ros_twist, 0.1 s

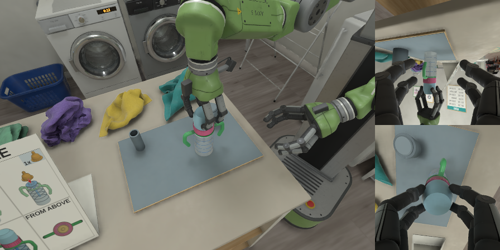R 559 -249 170, 1 0 -100, 11 99 0, 38, tips 19 -27 146, 18 27 146, -18 26 146, -18 -26 146. L 419 -101 96, 69 -54 -48, 61 79 0, 76, tips 19 46 147, 18 -46 147, -18 -46 147, -18 46 147. Base. Camera 802 7 563, -38 -51 -77, -75 66 -7

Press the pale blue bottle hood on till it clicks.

right_twist: {linear: {x: -0.002, y: 0.000, z: -0.007}, angular: {x: 0.00, y: 0.00, z: 0.00}}
right_gripper: {position: 0.023}
right_thumb: {thumb_x: 0.001, thumb_y: -0.013, thumb_z: 0.008}
right_index: {index_x: 0.000, index_y: 0.023, index_z: 0.009}
right_middle: {middle_x: 0.000, middle_y: 0.018, middle_z: 0.009}
right_ring: {ring_x: 0.000, ring_y: -0.024, ring_z: 0.009}
left_twist: {linear: {x: 0.000, y: 0.000, z: 0.000}, angular: {x: 0.00, y: 0.00, z: 0.00}}
left_gripper: {position: 0.076}
left_thumb: {thumb_x: 0.000, thumb_y: 0.000, thumb_z: 0.000}
left_index: {index_x: 0.000, index_y: 0.000, index_z: 0.000}
left_middle: {middle_x: 0.000, middle_y: 0.000, middle_z: 0.000}
left_ring: {ring_x: 0.000, ring_y: 0.000, ring_z: 0.000}
cmd_vel: {linear: {x: 0.000, y: 0.000}, angular: {z: 0.00}}
